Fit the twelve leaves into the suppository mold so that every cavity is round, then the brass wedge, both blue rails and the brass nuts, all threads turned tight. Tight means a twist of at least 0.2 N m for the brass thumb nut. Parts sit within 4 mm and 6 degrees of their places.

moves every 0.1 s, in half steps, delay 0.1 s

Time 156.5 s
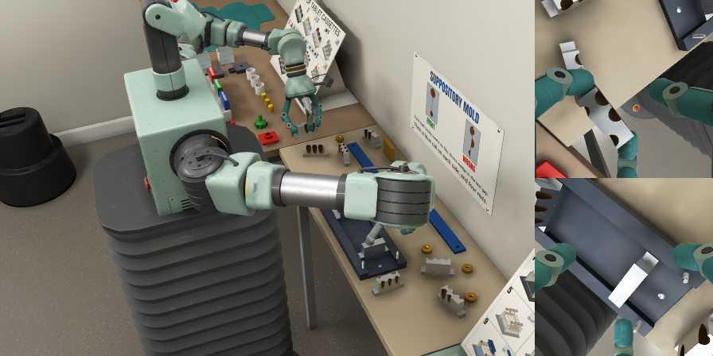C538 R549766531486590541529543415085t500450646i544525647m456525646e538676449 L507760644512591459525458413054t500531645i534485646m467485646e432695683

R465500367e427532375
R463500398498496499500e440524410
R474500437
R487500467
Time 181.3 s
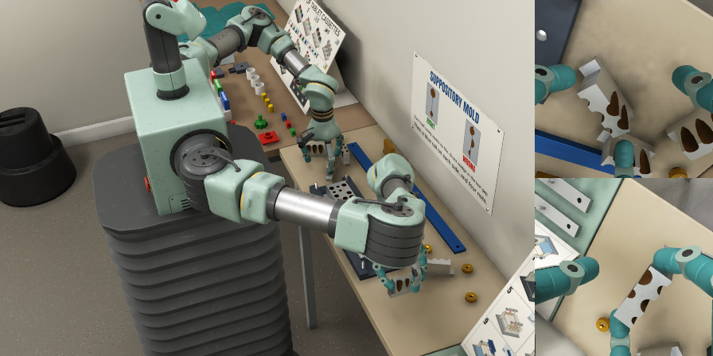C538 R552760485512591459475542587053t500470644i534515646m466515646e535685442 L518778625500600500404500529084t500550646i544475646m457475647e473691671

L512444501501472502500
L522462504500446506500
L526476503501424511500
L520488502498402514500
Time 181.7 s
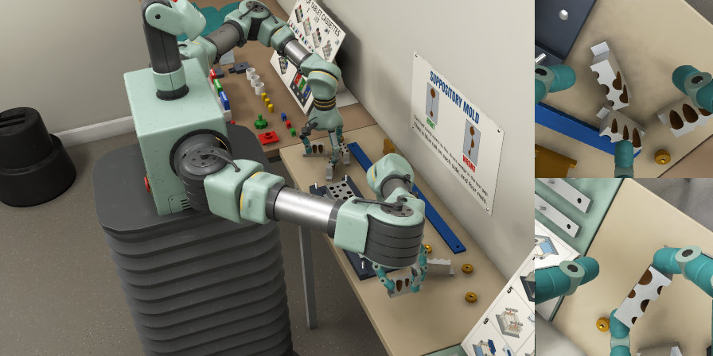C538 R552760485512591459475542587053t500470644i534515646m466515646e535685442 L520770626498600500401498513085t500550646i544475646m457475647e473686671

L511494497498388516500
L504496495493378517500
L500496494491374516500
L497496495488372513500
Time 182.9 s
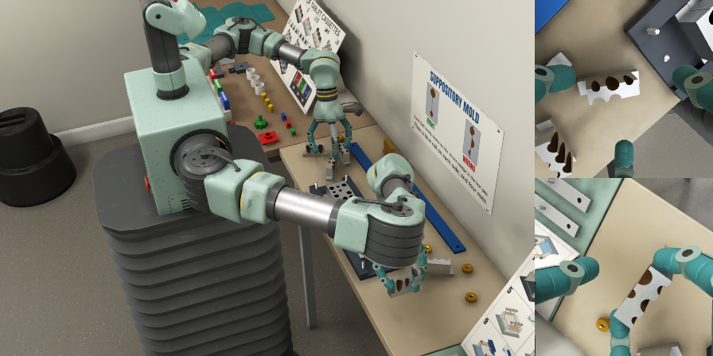C538 R552760485512591459475542587053t500470644i534515646m466515646e535685442 L524768624505596473516472405085t500550646i544475646m457475647e461699676

hold
hold
hold
hold
L499496498496462499500
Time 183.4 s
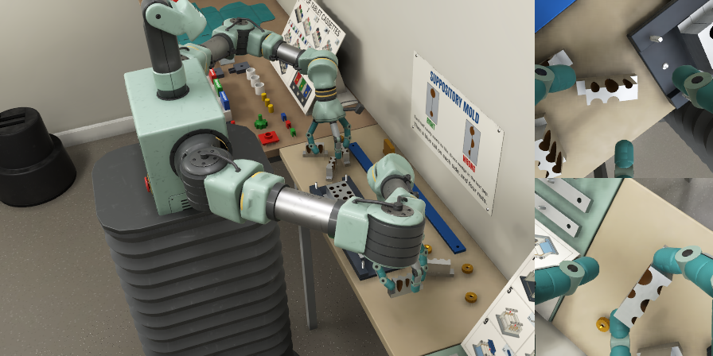C538 R552760485512591459475542587053t500470644i534515646m466515646e535685442 L524768623506596472520471406085t500550646i544475646m457475647e460700676

L501494496491424495500
L504492495488392492500
L505490495484380489500
L505490495487382488500
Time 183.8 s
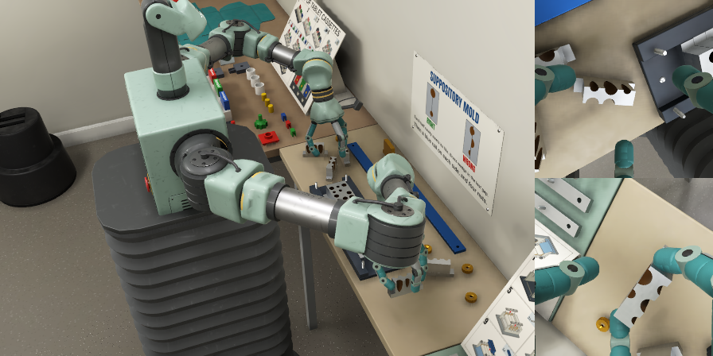C538 R552760485512591459475542587053t500470644i534515646m466515646e535685442 L525768623516595472545468417085t500550646i544475646m457475647e456702677

L506490493487390488500
L504492493491410489500
L504494493493430490500
L502496494496456493500
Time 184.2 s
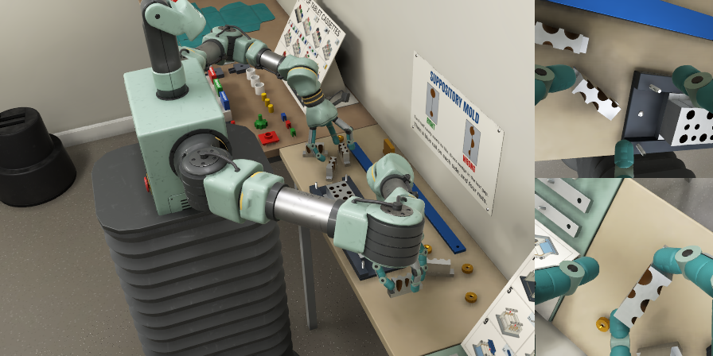C538 R552760485512591459475542587053t500470644i534515646m466515646e535685442 L526767623535592482581460457085t500550646i544475646m457475647e451706678

hold
hold
L498496499
hold
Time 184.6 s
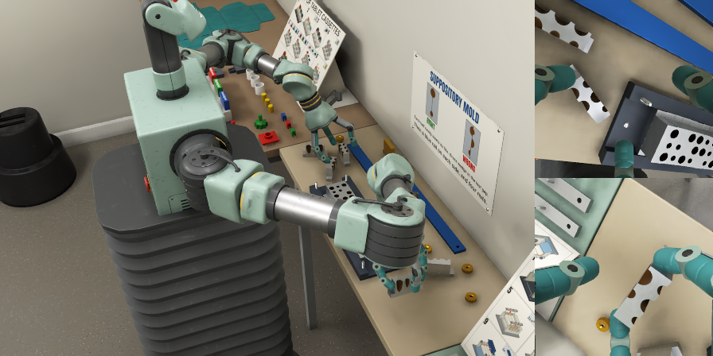C538 R552760485512591459475542587053t500470644i534515646m466515646e535685443 L527767622541590487586457473085t500550646i544475646m457475647e451708677

hold
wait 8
L496510499502502501500t500497500i497501500m502501500
L494526500501504502500i496502500m504502500
L494544500t500493499i491505499m509505499
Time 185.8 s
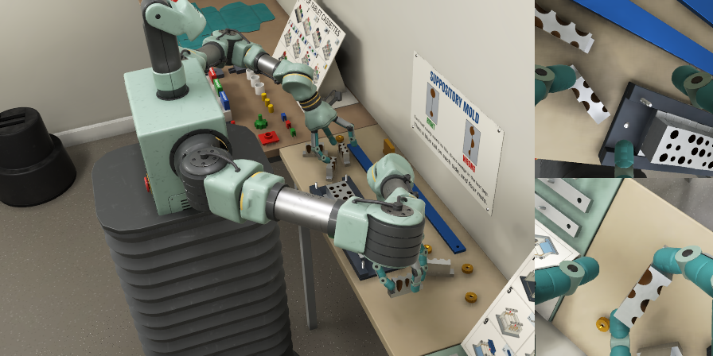C538 R552760485512591459475542587053t500470644i534515646m466515646e535685443 L527767623541590487586457473083t500549646i543476646m457476647e451708677

L496556501t500498500i498501500m502501500
L496558499500502500500i501499500
L498554499t500497501i497502501m503502501
L497540497t500488500i490506500m510506500
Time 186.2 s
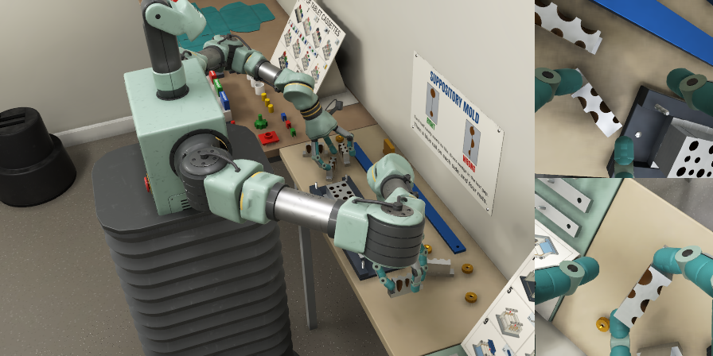C538 R552760485512591459475542587053t500470644i534515646m466515646e535685443 L526775623539591487586458472075t500546646i539477646m461478647e450712676

L498526499t500488500i490506500
Lt500499500i499500500m501501500
Lt500501500i496501499m504501499
L496502499t500498498i491503497m509503497
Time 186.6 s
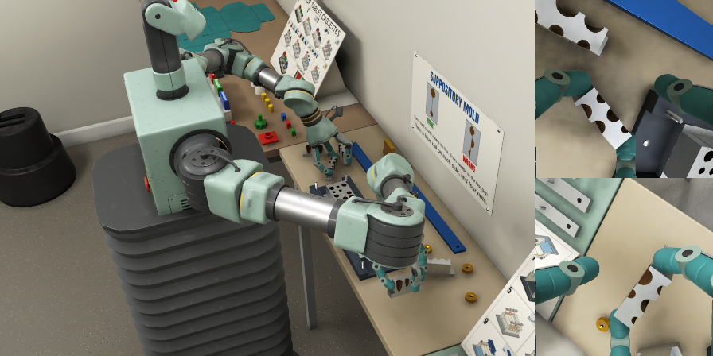C538 R552760485512591459475542587053t500470644i534515646m466515646e535685443 L526780623540591487586458471061t500537647i535481647m465482647e450714676

Lt500493498i488506497m513505497
Lm512505497
L496494499
L496484499
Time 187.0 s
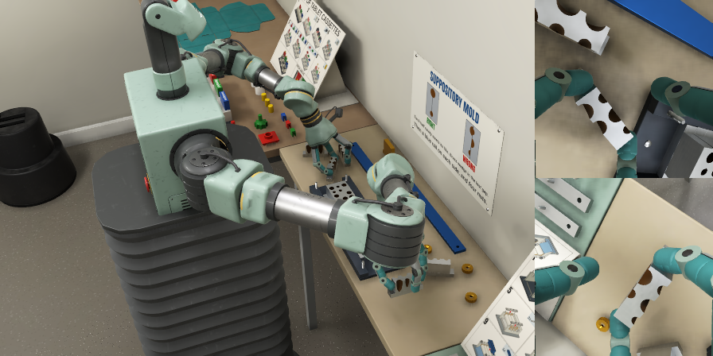C538 R552760485512591459475542587053t500470644i534515646m466515646e535685443 L526780623540591487586458472055t500532645i534485646m467485646e450715676

L496468499
L498448499
L499432498
L501420484500508500500
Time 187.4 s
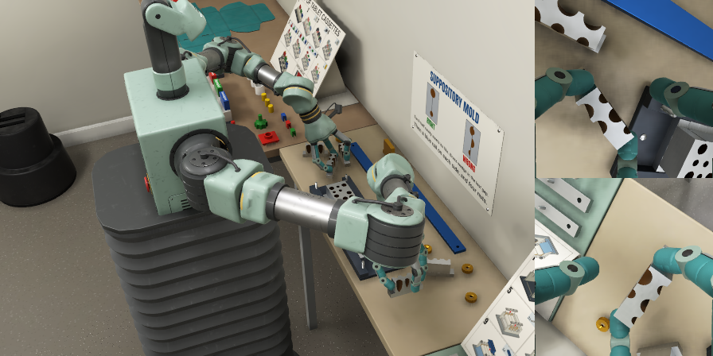C538 R552760485512591459475542587053t500470644i534515646m466515646e535685443 L526775623540591487586458472054t500532645i534485646m467485646e450712676

L502418463500516500500
L508432429500530500500
L512452399500542500500
L516470369500554500500
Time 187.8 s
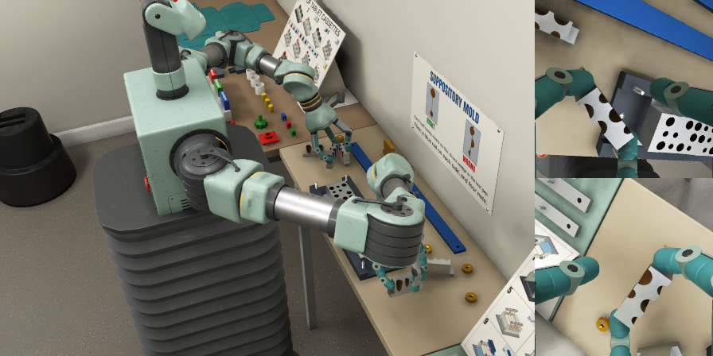C538 R552760485512591459475542587053t500470644i534515646m466515646e535685443 L527765617539591483583458464054t500532645i534485646m467485646e453708677

L519480352500562500500
L521486340500566500500e624506431
L520492335500568500500e627504420
L520498335500568500500
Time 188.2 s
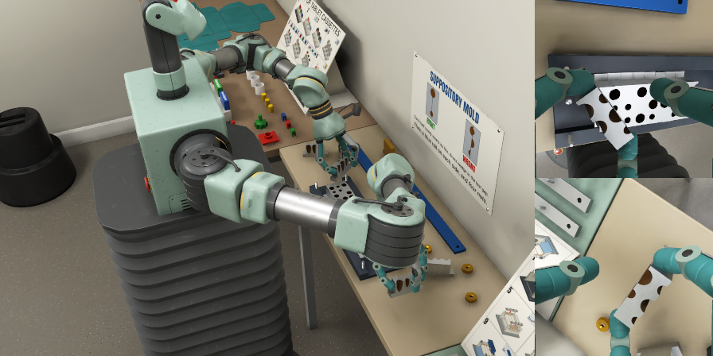C538 R552760485512591459475542587053t500470644i534515646m466515646e535685443 L530762591530591471565458437054t500532645i534485646m467485646e473710667

L520504335500568500500
L520508343500566500500
L516510357498560499500
L513510383498550499500
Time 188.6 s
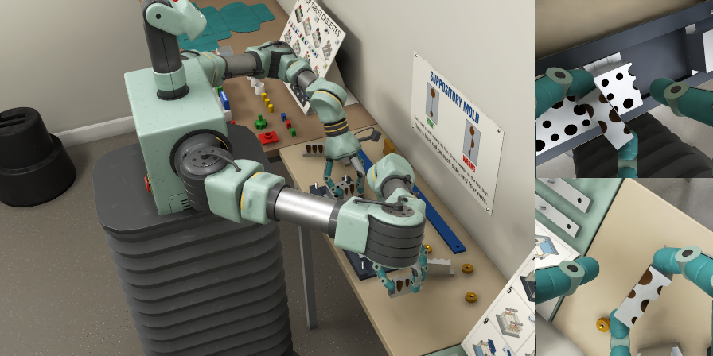C538 R552760484512591459475542587053t500470644i534515646m466515646e535685443 L533764567518591463539459418054t500532645i534485646m467485646e491710651

L508508413498536499500
L505504447498522499500
hold
hold
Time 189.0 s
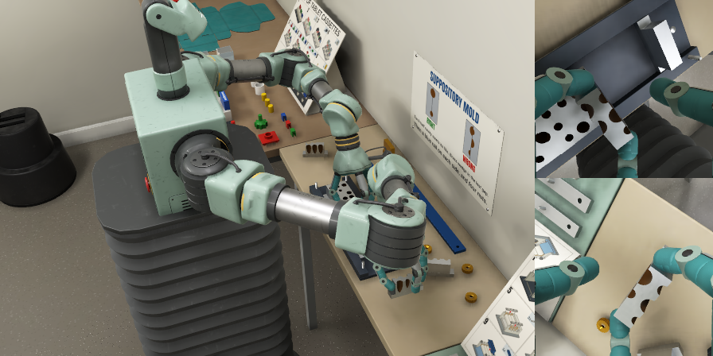C538 R552760484512591459475542587053t500470644i534515646m466515646e535685442 L535765556512591460527458413054t500532645i534485646m467485646e497711643

L496498499
hold
hold
hold
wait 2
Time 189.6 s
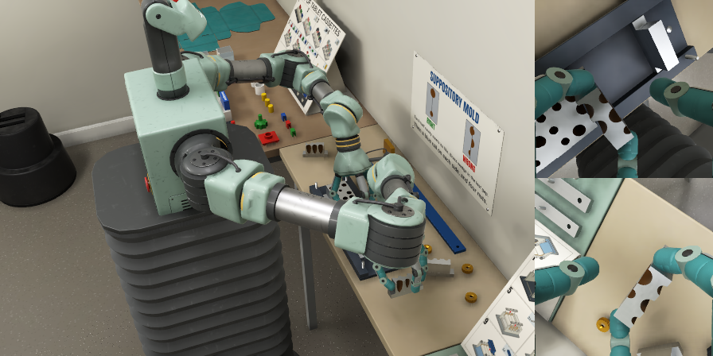C538 R552760484512591459475542587053t500470644i534515646m466515646e535685442 L535765555511591459526458413054t500532645i534485646m467485646e498711642

L497496503
hold
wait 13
L497508503510500501500
L497520503516498502500
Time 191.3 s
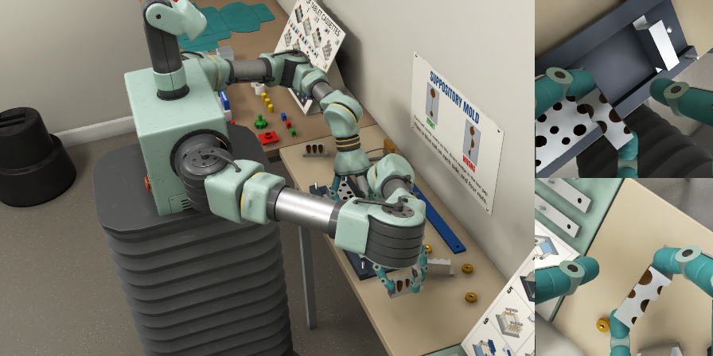C538 R552760484512591459475542587053t500470644i534515646m466515646e535685442 L535765555511591459526458413054t500532645i534485646m467485646e498711642

L498534501516498502500
L498542501
L498546501506500502500
L495542503
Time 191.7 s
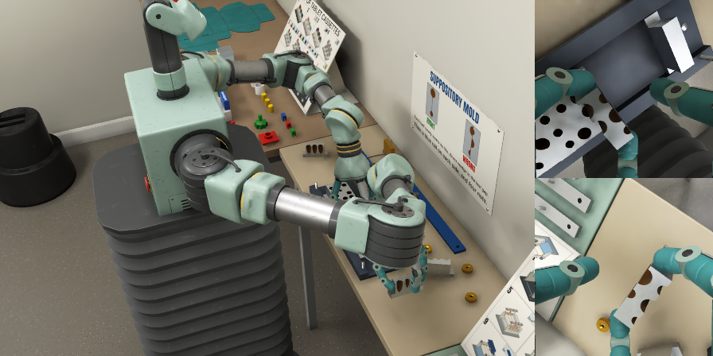C538 R552760484512591459475542587053t500470644i534515646m466515646e535685442 L535770555510593466527464410054t500532645i534485646m467485646e499712639

L495536503
L495528503
L496520505
L496512505
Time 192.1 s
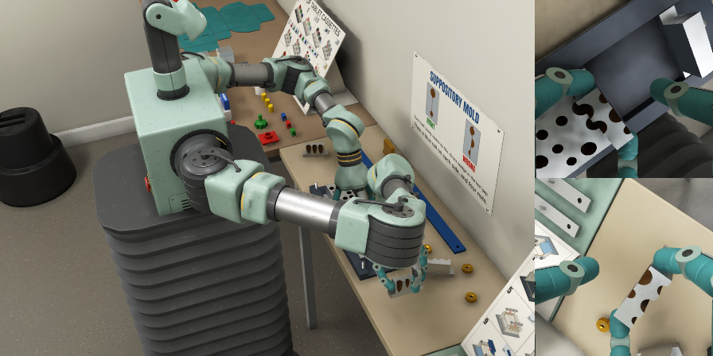C538 R552760484512591459475542587053t500470644i534515646m466515646e535685443 L534776556510594467527465410054t500532645i534485646m467485646e498715639

L496506507
L496502507
Lt500504501i494500499m507500499
L496500505t500511501i502495500m498495500
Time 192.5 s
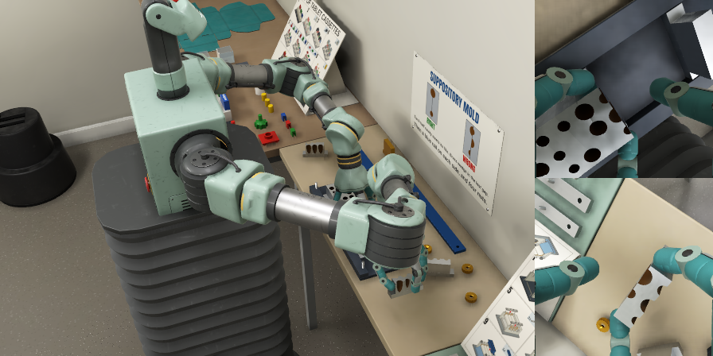C538 R552760484512591459475542587053t500470644i534515646m466515646e535685442 L534778556510594467527465410054t500532645i534485646m466485646e498716639

Lt500515502i508492501m492492501
R496496505 Lt500513501i508491500m491491500
R493496519 Li507492500m493492500
R489494538 L496494499t500502500i502497500m498497500
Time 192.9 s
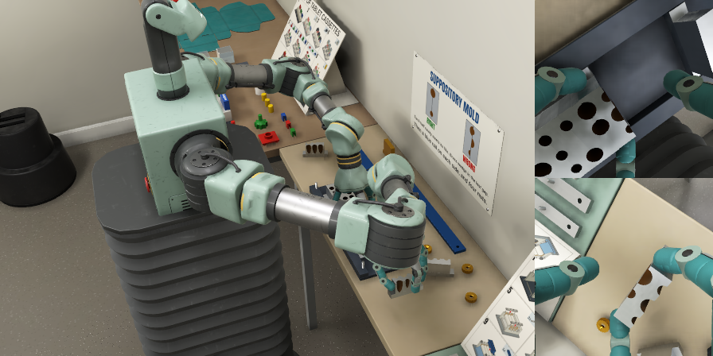C538 R552760485512591459475542587053t500470644i534515646m466515646e535685443 L534778557510594467527465410076t500546647i540478646m460478647e498716639

R480492569 L496484499t500503500i503498500m498498500
R471490600 L497468503t500503500m498499500
R465492629 L495450517498502499500i502499500
R460494649 L491438539498504499500
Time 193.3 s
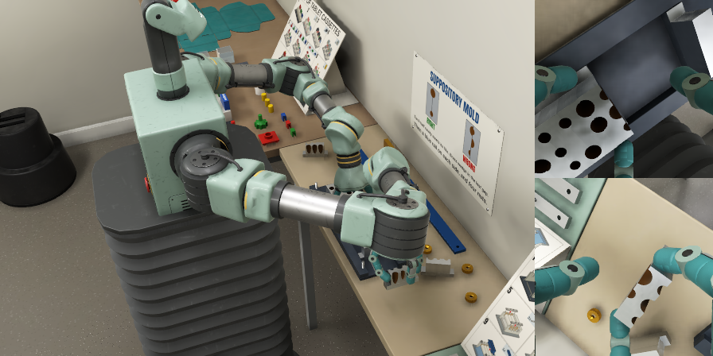C538 R551760492512591459475542587053t500470644i534515646m466515646e538685450 L534777557510594467527465410083t500549647i543476646m458475646e498715640

R456498660 L490444572498508499500
R455502664 L487458602498512499500
R453510665 L487474632498516499500
R453516663 L486482650496518499500
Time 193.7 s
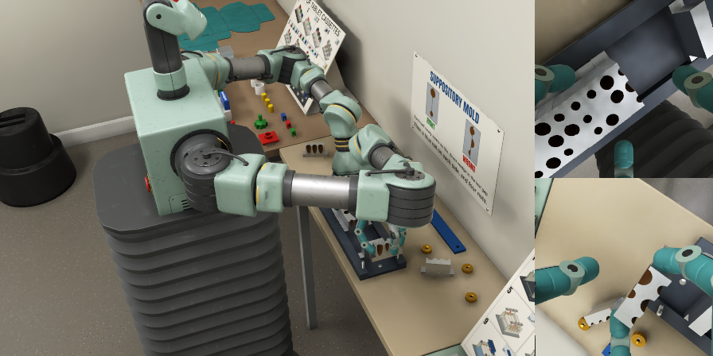C538 R544760518512590459475543587053t500470644i534515646m466515646e546689479 L533768567509593466523465409085t500550647i544475646m457475646e492708651

R456520656 L489484661496520499500
R459520642 L488486667496520499500
R468518613 L482490665496520499500
R476514585 L469494662496520499500
